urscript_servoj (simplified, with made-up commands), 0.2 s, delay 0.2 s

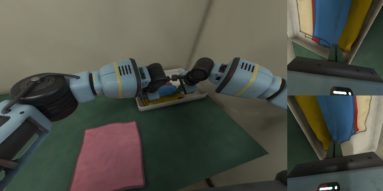R joints 116 48 -87 96 70 -69 -48, 633 -256 51, 41 8 -91, 90 14 42, 2. L joints 121 -2 -95 73 67 -83 -2, 597 -64 50, 40 7 -92, -90 -16 -40, 2. Torso joints 340. Base. Head -5 45. Camera 217 -7 443, 70 -6 -71, -9 -100 0
right: servoj([2.0190, 0.8401, -1.5196, 1.6742, 1.2275, -1.2092, -0.8442])
right: rq_move(250)
left: servoj([2.1172, -0.0361, -1.6604, 1.2757, 1.1760, -1.4547, -0.0398])
left: rq_move(250)
set_torso([0.340])
set_base([0.000, 0.000, 0.0000])
set_head([-0.0886, 0.7854])

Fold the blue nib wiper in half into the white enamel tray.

right: servoj([2.0257, 0.8388, -1.5149, 1.6761, 1.2334, -1.2201, -0.8446])
right: rq_move(253)
left: servoj([2.1233, -0.0367, -1.6536, 1.2720, 1.1819, -1.4606, -0.0461])
left: rq_move(255)
